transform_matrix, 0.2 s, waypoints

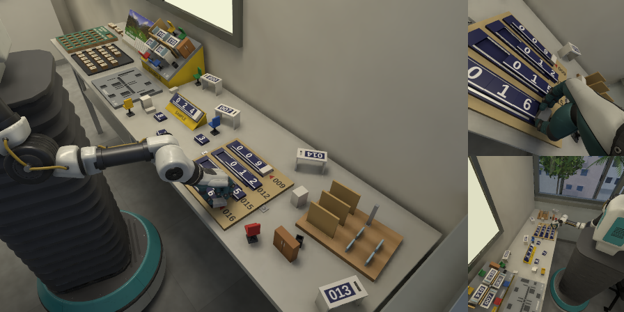R 491 -353 37, 7 -13 -99, 98 19 4, 24, tips 16 25 124, 22 55 122, 4 72 124, -10 43 56, -22 42 51. Base. Camera 327 -931 754, 26 69 -68, 93 -37 -1
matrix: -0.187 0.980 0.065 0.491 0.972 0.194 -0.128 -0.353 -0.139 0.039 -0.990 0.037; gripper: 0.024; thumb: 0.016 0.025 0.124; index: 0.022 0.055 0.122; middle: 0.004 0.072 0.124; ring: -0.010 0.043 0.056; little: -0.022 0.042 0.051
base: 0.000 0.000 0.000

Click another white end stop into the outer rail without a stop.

matrix: -0.194 0.980 0.042 0.485 0.974 0.198 -0.109 -0.340 -0.115 0.019 -0.993 0.033; gripper: 0.000; thumb: 0.017 0.047 0.118; index: 0.022 0.058 0.123; middle: 0.006 0.058 0.121; little: -0.021 0.041 0.051
